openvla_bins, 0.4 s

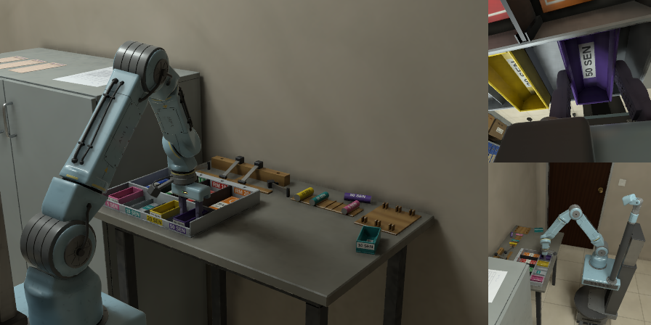R -157 132 1744, 1 94 33, 78 19 -59, 45. Base. Camera 724, -1 -95 -32

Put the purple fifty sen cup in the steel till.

128 126 128 128 128 128 212 128 128 128
